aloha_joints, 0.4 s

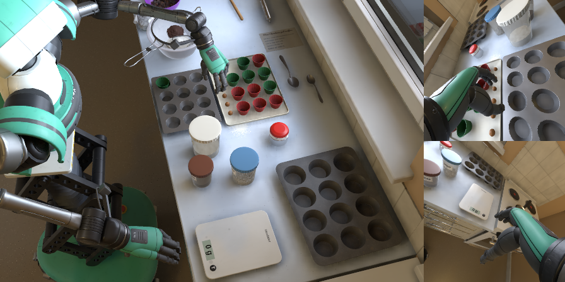R joints 27 146 -54 136 -44 13 163, 297 -435 193, 0 0 -100, 100 0 0, 96, tips 15 -12 123, 21 106 124, 4 106 125, -13 107 122, -28 104 102. L joints 47 54 -50 92 86 -61 -34, 511 217 60, -2 0 -100, -54 84 1, 58, tips 15 -10 125, 24 -83 126, 6 -83 125, -10 -40 66, -22 -39 59. Torso joints 351. Base. Camera 421 -931 1338, 4 58 -82, 99 -10 -2
[0.828, 0.946, -0.872, 1.601, 1.501, -1.063, -0.590, 0.60, 0.015, -0.010, 0.125, 0.024, -0.083, 0.126, 0.006, -0.083, 0.125, -0.010, -0.040, 0.066, -0.022, -0.039, 0.059, 0.475, 2.555, -0.945, 2.380, -0.771, 0.223, 2.845, 1.00, 0.015, -0.012, 0.123, 0.021, 0.106, 0.124, 0.004, 0.106, 0.125, -0.013, 0.107, 0.122, -0.028, 0.104, 0.102, 0.351, 0.000, 0.000, 0.000]

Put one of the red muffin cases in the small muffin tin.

[0.975, 0.693, -0.915, 1.298, 1.316, -1.048, -0.428, 0.61, 0.015, -0.010, 0.125, 0.024, -0.084, 0.126, 0.006, -0.082, 0.125, -0.010, -0.040, 0.066, -0.021, -0.039, 0.059, 0.478, 2.556, -0.947, 2.382, -0.771, 0.224, 2.844, 1.00, 0.015, -0.012, 0.123, 0.021, 0.106, 0.124, 0.004, 0.106, 0.125, -0.013, 0.107, 0.122, -0.028, 0.104, 0.102, 0.352, 0.000, 0.000, 0.000]
